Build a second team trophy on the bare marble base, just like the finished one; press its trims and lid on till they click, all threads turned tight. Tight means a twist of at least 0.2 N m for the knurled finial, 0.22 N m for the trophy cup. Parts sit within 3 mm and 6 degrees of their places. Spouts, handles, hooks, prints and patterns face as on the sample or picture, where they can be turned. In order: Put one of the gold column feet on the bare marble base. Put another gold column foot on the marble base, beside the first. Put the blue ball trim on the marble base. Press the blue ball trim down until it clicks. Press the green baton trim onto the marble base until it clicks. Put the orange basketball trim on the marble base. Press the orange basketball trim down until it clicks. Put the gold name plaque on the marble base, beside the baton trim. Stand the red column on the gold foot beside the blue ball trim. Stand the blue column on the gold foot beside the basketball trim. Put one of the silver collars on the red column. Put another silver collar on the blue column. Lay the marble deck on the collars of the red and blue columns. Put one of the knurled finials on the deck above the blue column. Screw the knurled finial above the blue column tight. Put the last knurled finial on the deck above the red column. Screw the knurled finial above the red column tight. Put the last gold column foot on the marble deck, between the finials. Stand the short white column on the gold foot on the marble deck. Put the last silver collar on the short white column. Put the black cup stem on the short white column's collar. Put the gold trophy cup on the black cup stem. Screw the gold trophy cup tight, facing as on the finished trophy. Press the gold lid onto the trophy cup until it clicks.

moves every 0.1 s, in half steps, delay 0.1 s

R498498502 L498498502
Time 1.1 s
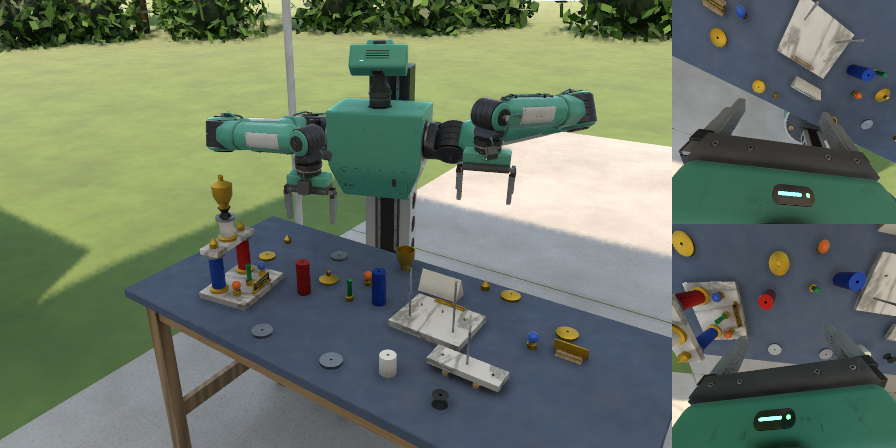C525 R475658599500600500595500468110e410614664 L586639585500600500405500531110e658599643

Le499510492
Le499526484
Le500536480
Le500538480
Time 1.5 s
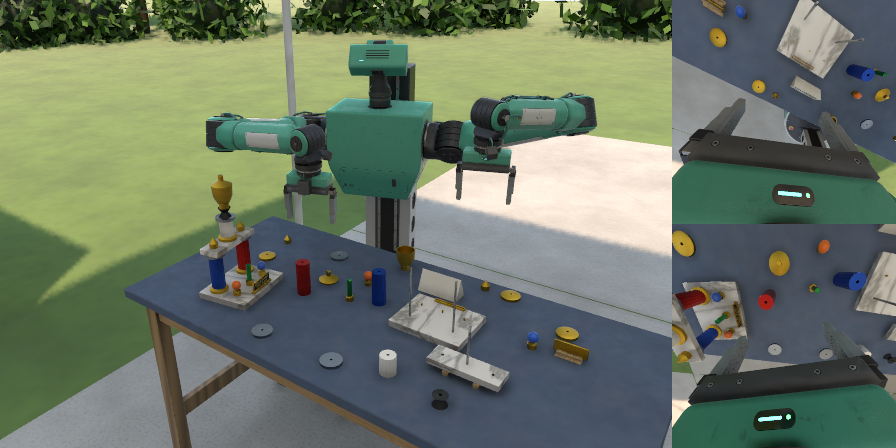C525 R475658599500600501595500468110e410614664 L586639585500600500405500531110e658603641

Le498538480
Le496536480
Le496538480
Le494536481
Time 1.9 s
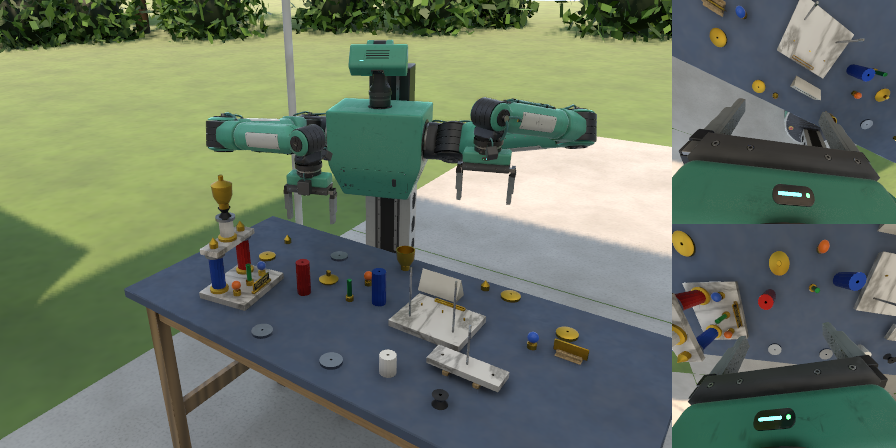C525 R475658599500600501595500468110e410614664 L586639585500600500405500531110e659612637

Le495530485
hold
hold
L502508502504494499500
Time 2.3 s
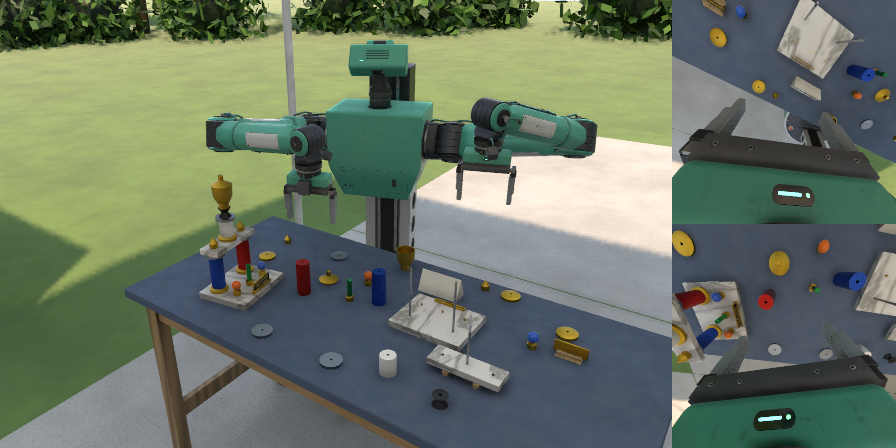C525 R475658599500600501595500468110e410614664 L586639585500600500405500531110e658615635

L506520497509488496500
L510536490515480495500
L514548487520474496500
L518554487522472496500
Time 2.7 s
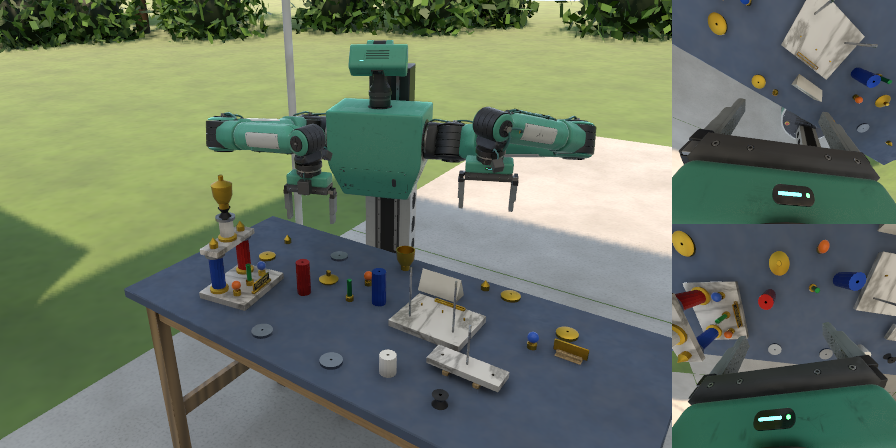C525 R475658599500600501595500468110e410614664 L588647583502599511402500518110e657617634

L518552488522472496500
L516552487524470498500
L516552487524470500500
L514550487521472502500
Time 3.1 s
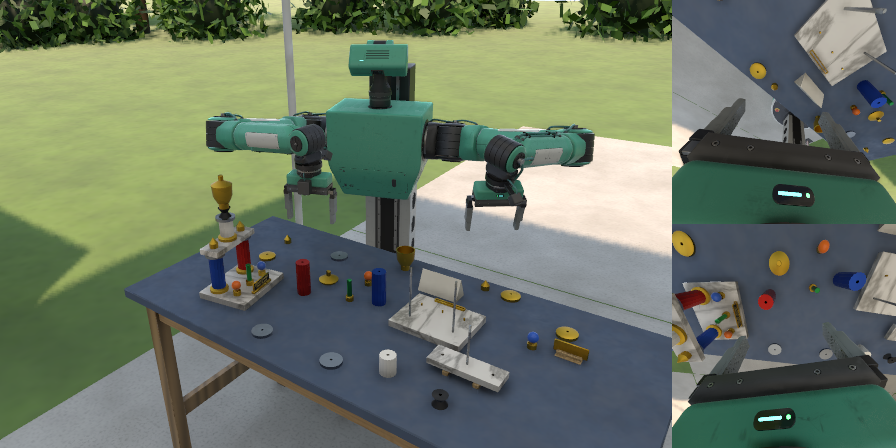C525 R475658599500600500595500468110e410614664 L592659579499596529400500496110e655622631

L512546488519474503500
L509534492514480501500
L505520495510488500500e493502493
L502508500504494501500
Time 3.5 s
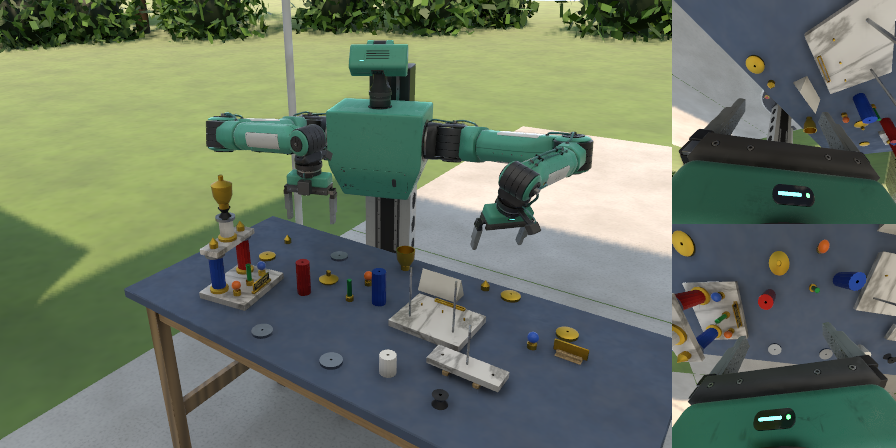C525 R475658599500600501595500468110e410614664 L595667577492592540402500481110e655624630

L498500502
L498498502
hold
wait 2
L497496505
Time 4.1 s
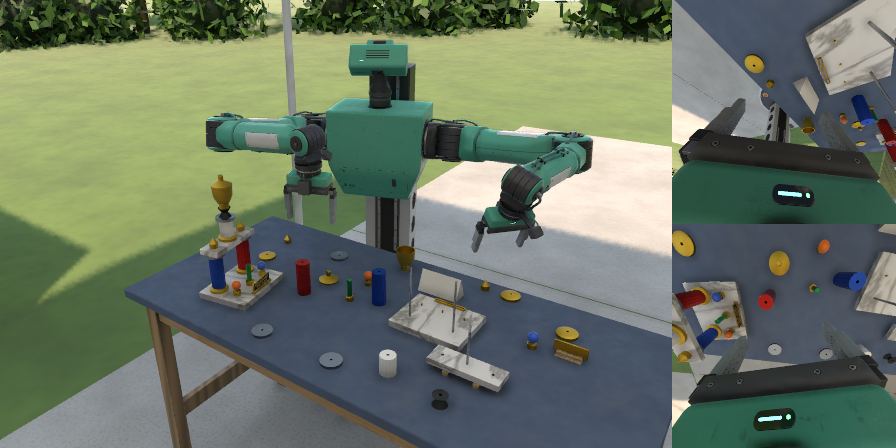C525 R475658599500600501595500468110e410614664 L595667577491591540402500480110e655624630

L497494505
hold
hold
hold
R498494502 L498494502
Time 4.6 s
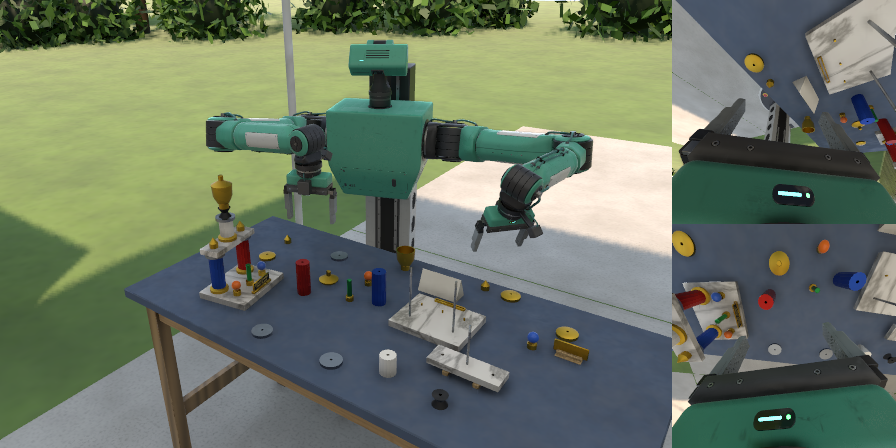C525 R475658599500600501595500468110e410614664 L594667577491591540402500480110e655624630

R498482502e502486498 L498482502e495484497
R499466504e502468498 L499464504e495466497
R499452504e502458498 L499452504e495456497
R499450504e504458497 L499450504e495456495
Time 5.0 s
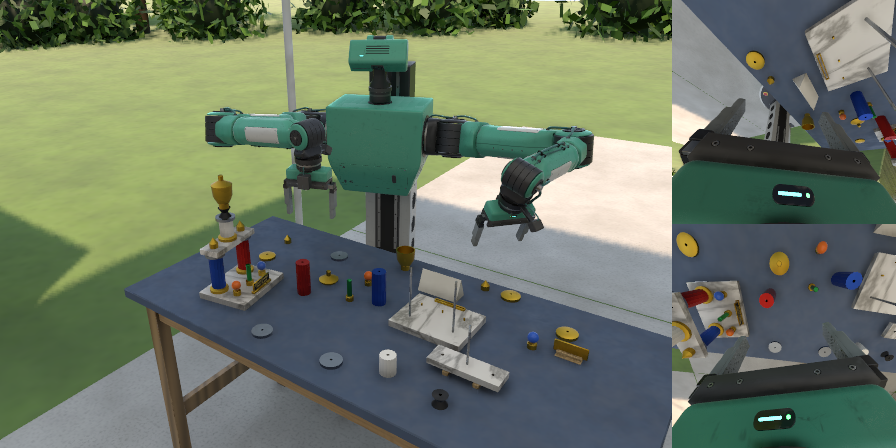C525 R475651599500600500595500468110e410608664 L594660577491591540402500480110e655618630

R500456502e504460497 L498454502e495458495
R500466502e502466498 L498464500e495462495
R498484502 L498482502
hold
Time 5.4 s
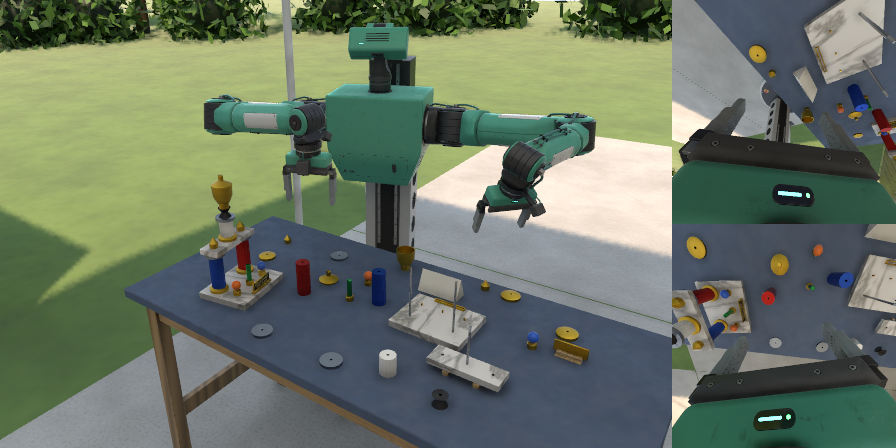C525 R475644599500600500595500468110e410600664 L594653577491591540402500480110e655611630

hold
hold
hold
hold
B500507500
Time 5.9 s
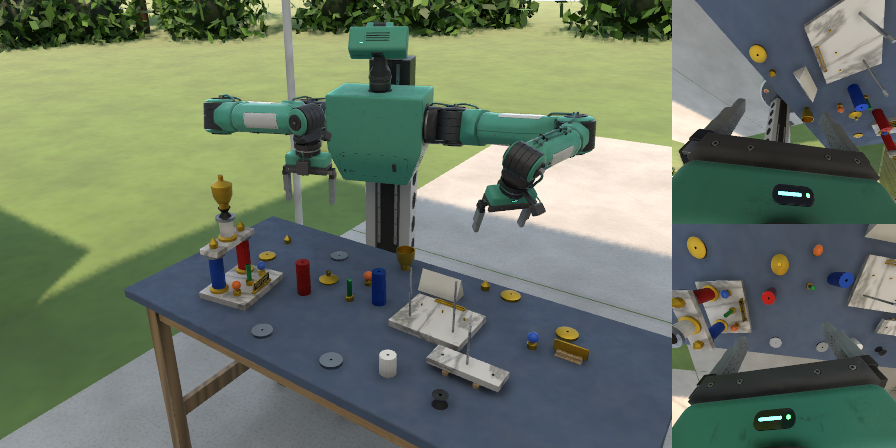C525 R475644599500600501595500468110e410601664 L594653577492591540402500480110e655611630

B501521500
B503537499
B504549499
B504555500
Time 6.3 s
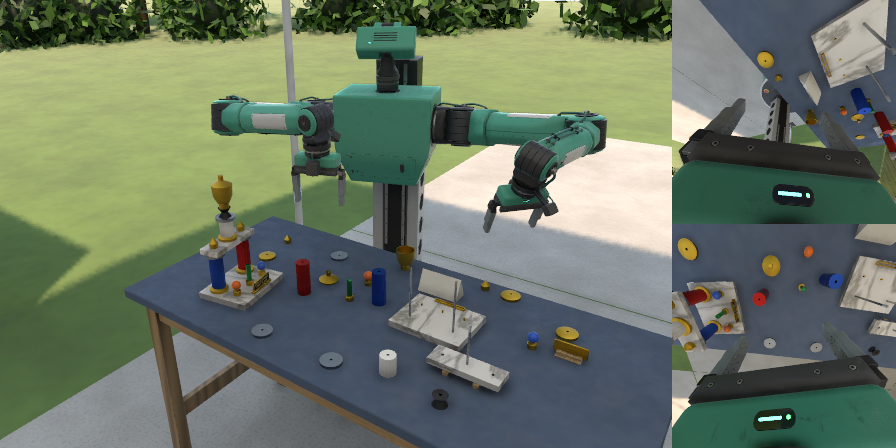C525 R487644594500600500595500468110e423601659 L606653572492591540402500480110e668611624

B503555500
B503549500
B502539499
B502526500
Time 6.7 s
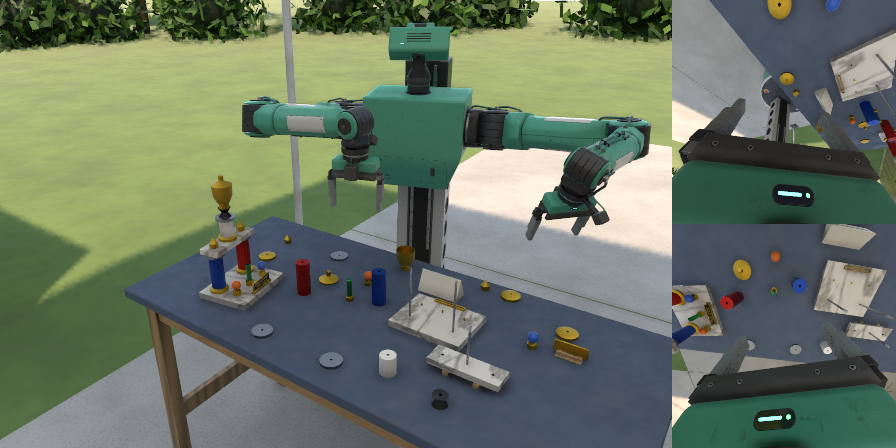C525 R508644586499600501595501468110e443601651 L627654563491591540402499480110e687611616

hold
hold
hold
hold
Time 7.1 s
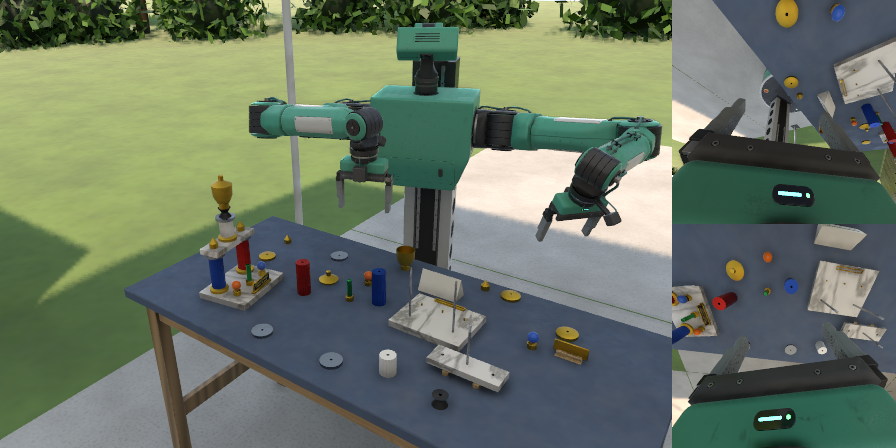C525 R509644585500600500595500468110e445601650 L628653563492591540402500480110e689611615

hold
hold
hold
hold
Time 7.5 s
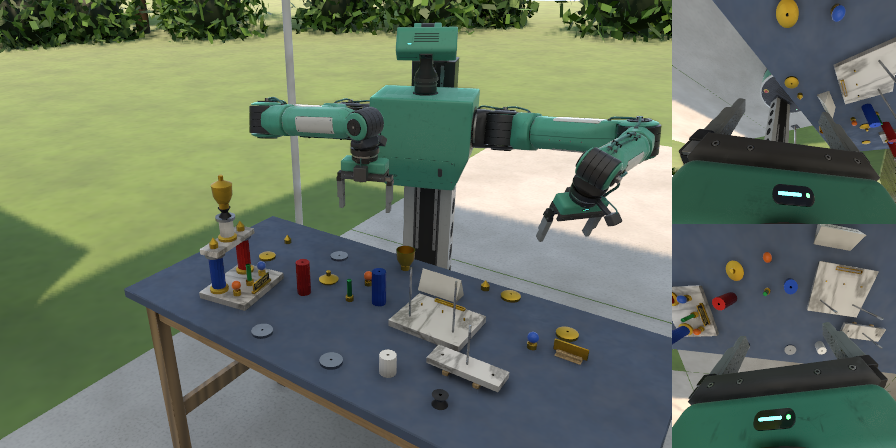C525 R510644585500600501595501468110e445601650 L629654562491591540402500480110e690611615

hold
hold
L502514500504496501500
L506532497509490502462
